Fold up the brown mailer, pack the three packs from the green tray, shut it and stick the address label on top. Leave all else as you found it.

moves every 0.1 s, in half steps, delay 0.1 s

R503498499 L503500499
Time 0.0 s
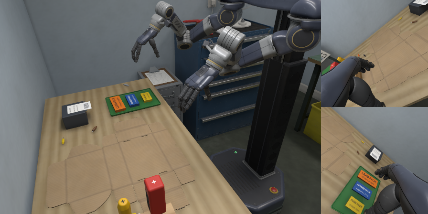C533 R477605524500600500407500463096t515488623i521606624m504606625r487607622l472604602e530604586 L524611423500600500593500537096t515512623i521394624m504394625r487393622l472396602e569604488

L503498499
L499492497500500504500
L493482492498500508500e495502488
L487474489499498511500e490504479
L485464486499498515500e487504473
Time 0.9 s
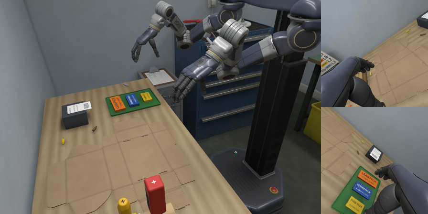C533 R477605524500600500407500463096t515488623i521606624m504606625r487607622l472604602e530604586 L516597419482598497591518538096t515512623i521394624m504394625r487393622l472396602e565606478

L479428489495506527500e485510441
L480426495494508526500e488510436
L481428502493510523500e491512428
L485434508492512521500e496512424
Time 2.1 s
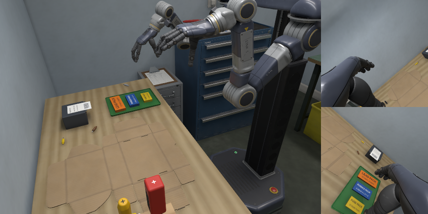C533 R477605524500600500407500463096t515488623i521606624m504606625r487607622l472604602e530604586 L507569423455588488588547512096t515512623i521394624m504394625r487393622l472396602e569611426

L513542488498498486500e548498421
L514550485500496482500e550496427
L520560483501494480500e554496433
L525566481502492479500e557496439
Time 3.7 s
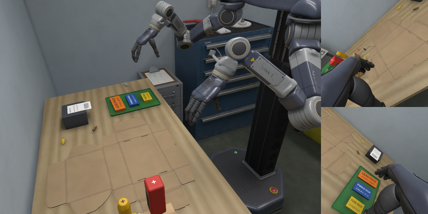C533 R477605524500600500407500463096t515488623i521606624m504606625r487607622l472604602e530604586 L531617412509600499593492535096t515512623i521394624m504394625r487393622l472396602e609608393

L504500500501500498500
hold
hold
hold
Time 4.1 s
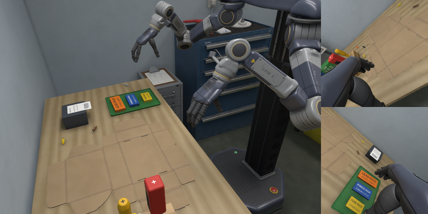C533 R477605524500600500407500463096t515488623i521606624m504606625r487607622l472604602e530604586 L531618412510599499593491535096t515512623i521394624m504394625r487393622l472396602e609608393

hold
hold
hold
L504498502
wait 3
B504502505
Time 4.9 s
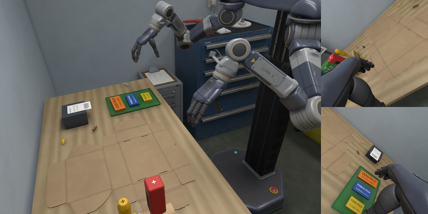C533 R477605524500600500407500463096t515488623i521606624m504606625r487607622l472604602e530604586 L531618412510599499593491535096t515512623i521394624m504394625r487393622l472396602e609608393

B514506519
B526512537
L496506491500500500500 B534517549
L495506488 B537518552
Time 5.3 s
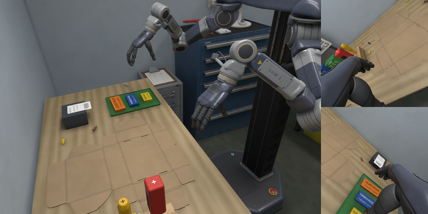C533 R469605502500600499411500454096t515488623i521606624m504606625r487607622l472604602e515604568 L534617396510600500589491544096t515512623i521394624m504394625r487393622l472396602e613608384

B533516546
B522510532
B508504513
hold
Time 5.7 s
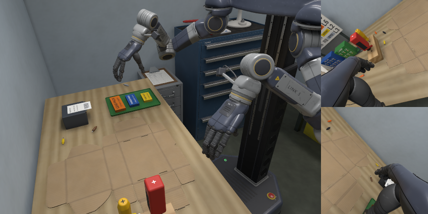C533 R462605476500600501417501445096t515488623i521606624m504606625r487607622l472604602e503604549 L538618377510599502584491553096t515512623i521394624m504394625r487393622l472396602e618608375

hold
hold
hold
hold
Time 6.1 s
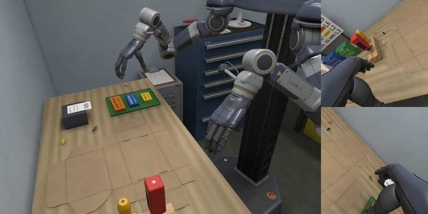C533 R463605479500600500416500445096t515488623i521606624m504606625r487607622l472604602e503604550 L538617380510600501585491553096t515512623i521394624m504394625r487393622l472396602e618608376

hold
hold
hold
hold
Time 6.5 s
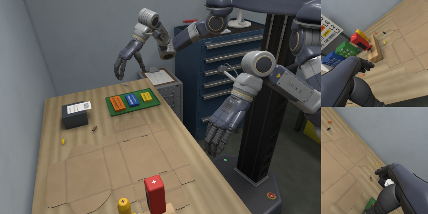C533 R463605479500600500416500445096t515488623i521606624m504606625r487607622l472604602e503604550 L538617379510600501585491553096t515512623i521394624m504394625r487393622l472396602e618608375

hold
R501508498e498508499 L500508500e498508499
R503520500e498520499 L502520501e498520499
R502530501e498532499 L502532501e498532499
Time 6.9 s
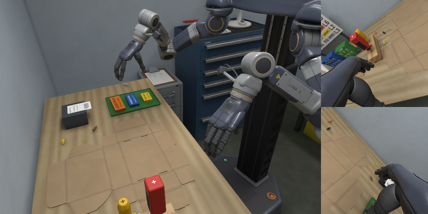C533 R463607478500600500416500445096t515488623i521606624m504606625r487607622l472604602e503606550 L538620379510600501585491553096t515512623i521394624m504394625r487393622l472396602e618610375

R502540501e501542498 L503540500e500542503
R502552501e506548499 L503550500e504548505
R502548501e504546501 L502546501e502544504
R502538501e500540500 L502540501e500540500
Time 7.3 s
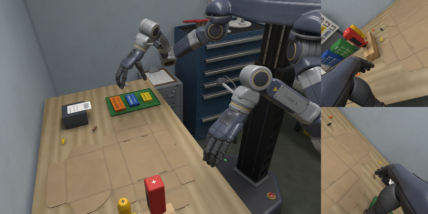C533 R463618479500600500416500445096t515488623i521606624m504606625r487607622l472604602e504616550 L538630379510600501585491553096t515512623i521394624m504394625r487393622l472396602e619620376

R502536501e498538499 L502538501e498540499
R502538501e498540499 L502540501e498540499
R502538501e498540499 L502538501e498540499
R503538500e498540499 L502538501e498540499
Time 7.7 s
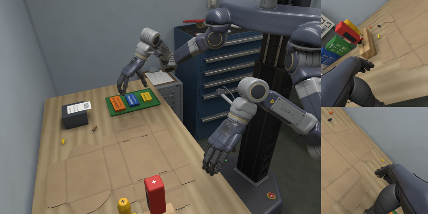C533 R463627479500600500416500445096t515488623i521606624m504606625r487607622l472604602e504625550 L538639379510600501585491553096t515512623i521394624m504394625r487393622l472396602e619629376

R503538500e498540499 L502540501e500540500
R502536501e498538499 L503538500e498540499
R502538501e498540499 L503538500e498540499
R502542501e500542500 L502540501e500542500
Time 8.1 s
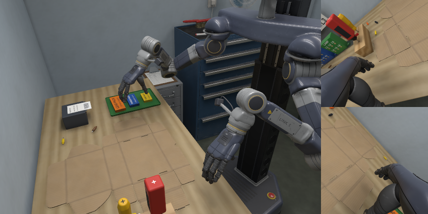C533 R463636479500600500416500445096t515488623i521606624m504606625r487607622l472604602e504634550 L538648379510600501585491553096t515512623i521394624m504394625r487393622l472396602e619638376

R502538501e498540499 L502538501e498540499
R502528501e494532498 L502528501e494534495
R503514500e494518498 L502514501e494518495
hold
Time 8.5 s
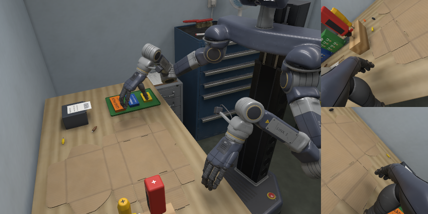C533 R463642478500600500416500445096t515488623i521606624m504606625r487607622l472604602e503641550 L538655379510600501585491553096t515512623i521394624m504394625r487393622l472396602e618645375

hold
R503500502
hold
hold
R481510492502500497500t500508501i500492501m500492500r500492500l500494503 L461498508492500497500
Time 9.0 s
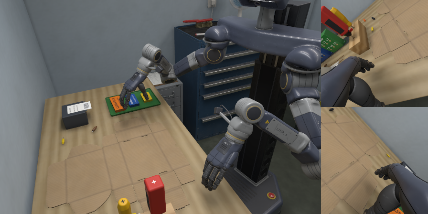C533 R463642479500600500416500445096t515488623i521606624m504606625r487607622l472604602e503641550 L538655379510600501585491553096t515512623i521394624m504394625r487393622l472396602e618645375

R461520482505498494500t500512501i500488501m500488500r500488500l500491505 L418496514488502493500
R450524479505498494500t500512501i500487501m500488500r500488500 L400496518486502492500
R452522480505498494500t500512500i500489500m500488500r500488500l501494503 L402496518485502493500
R456522481505498494500t500506501i500498500m500499500r500494500l501495502 L406496513483502492500
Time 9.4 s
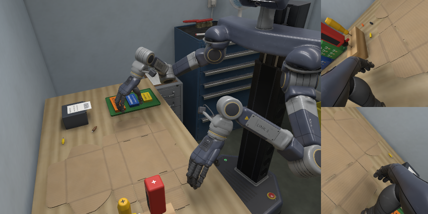C533 R454646475505600504417506445079t515500624i521593626m504594625r488595622l472596607e500638545 L521654382515599492585491553096t515512623i521394624m504394625r487393622l472396602e598636374

R459522481505498494500t501520500i500491500m500495500r500494500l501494502 L406498503483502492500e412450515
R459526481504500495500t500502500i500500499m500499500 L406500490485502493500
R461530482504500495500t501516499i500491500m500494500l500497501 L409504477485502493500
R465534486505498494500t499493499i500501500m500497500 L415510466485502493500
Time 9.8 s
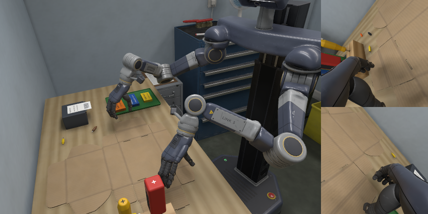C533 R445652471511599508418513444061t516512625i521586625m504590625r488588622l473590609e496635539 L500654380522596481585491552096t515512623i521394624m504394625r487393622l472396602e579626379

R471540488503498492500 L421518459485502493500
R480546490505498494500 L435542460484502495500
R486544492504498495500t500496500e497500485 L453558469485502496500
R492526497502500497500 L478542483490502497500
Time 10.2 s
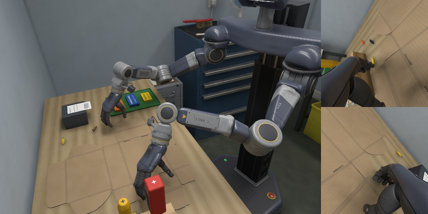C533 R439662468516598512420520443064t515508624i521586626m504587625r488587622l473589609e495635535 L483661372528591470585491552096t515512623i521394624m504394625r487393622l472396602e568623387

R500506500 L495514494
hold
R504498501
hold
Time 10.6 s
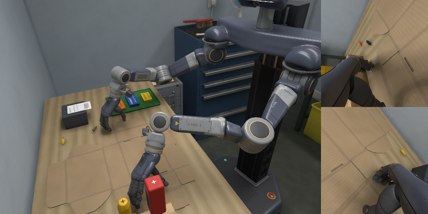C533 R438664468517598512420521443065t515507624i521586626m504587625r488587622l473589609e495635534 L481664370528590467585492552096t515512623i521394624m504394625r487393622l472396602e567623388

hold
R503498500 L503500500
R504498498 L503500500
hold
L503500500
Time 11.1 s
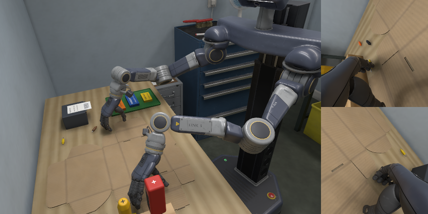C533 R438664468517598512420521444065t515507624i521586626m504587625r488587622l473589609e495635534 L481664370528590467585492552096t515512623i521394624m504394625r487393622l472396602e567623388

hold
hold
R503506502 L503506500
R503514502 L504516501
R504522501 L504524501e502504501
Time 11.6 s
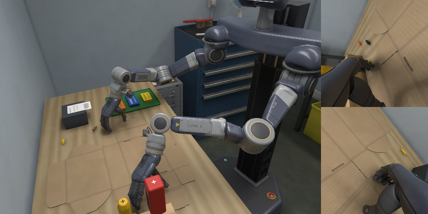C533 R438666468517598512420521443065t515507624i521586626m504587625r488587622l473589609e496636535 L482666370528590467585492552096t515512623i521394624m504394625r487393622l472396602e567624388

R503524500 L503524500
R503518500 L503516500
hold
hold
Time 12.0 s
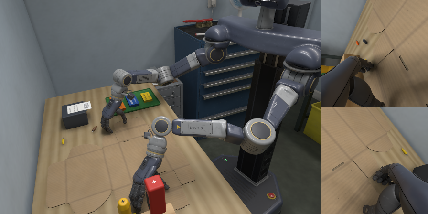C533 R438667468515598511420519443064t515507624i521585625m504586625r488587622l473589609e497637535 L482669371527590466585494552096t515512623i519393624m504394625r487393622l472396602e568625388

R503516502i500502500 Li503501501
R506514502 L504508498
R515512507i500503500m500502500 L512506501
R527508511 L521502506
R536504513 L527496508i503502501
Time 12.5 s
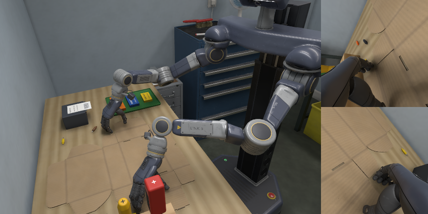C533 R439667468515598511420518443066t515507624i520589625m504587625r488587622l473589609e498639536 L482669371527590466585494552096t515512623i520392623m504394625r487393622l472396602e569625387

R542502515 L533494510i503503501
R560500521i501495501m500499500 L552496515
R580502527i501495501e527528534 L571498523i501502501
R590502527i501495501e533532536 L583498527
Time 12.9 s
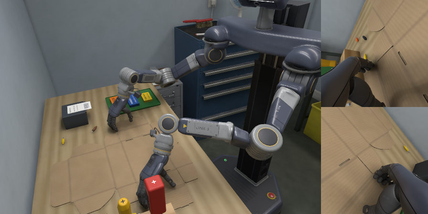C533 R450667472516598511420520443067t515507624i521590625m504587625r488587622l473589609e502644542 L491668374527590467585493552096t515512623i523393624m504394625r487393622l472396602e577629382

R593502527i501495501e535532530 L584500525
R590502527e538532527 L583500524i499502501
R590502527i500497500e538532522 L582500525e550520481
R590502527e540532521 L580500527e548518484
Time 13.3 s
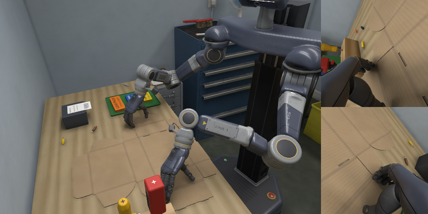C533 R469667478516598511420519444065t515507624i522586626m504586625r488587622l473589609e511652549 L509668380527590467585493552096t515512623i523395624m504394625r487393622l472396602e589635377

R588502528e539528518 L582500525i499501500e549520490
R566502523 L582500525e549522492
R541502516 L579500526i499499500e545520494
R519502508 L560500521i500497499e532514497
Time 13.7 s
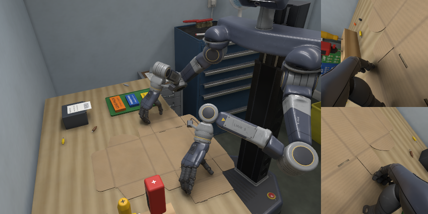C533 R484667483516598511420520443064t515507624i521585626m504586625r488587622l473589609e519657552 L527668386527590467585493552096t515512623i521399626m504394625r487393622l472396602e600640375

Ri500499500 L537500514i500496499e518508499
L518500506i500497499
Ri500500499
R503502502
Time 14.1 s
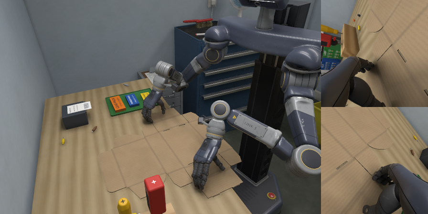C533 R486667484517598512420520443064t515507624i521585626m504586625r488587622l473589609e519657552 L534668388528590467585493552096t515512623i521393624m504394625r487393622l472396602e603641375

Ri499501500
R502496501 L500496500i500501500
R498476499 L496478499
R492458497499498502500t500504500i500495500m500496500r500496500l500496500e463468502 L492462504502500501500
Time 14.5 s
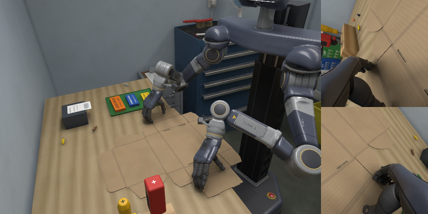C533 R486666484517598512420521443065t515507624i520586625m504586625r488587622l473589609e517656552 L534667388528590467585492552096t515512623i521394624m504394625r487393622l472396602e602640375

R484468495491490505500t500512500i501488500m500488500r500488500l500488500e485478513 L488470539508502506500
R477486497481482508500t500512500i501488500m500488500r500488500 L483486573514506511500
R474496498476478512500t500511500i500488500m500488500r500488500l500490500 L482494592517506514500
R475498496476478514500t500510500i500488500m500488500r500488500l500489500 L480496594519506515500e463518527
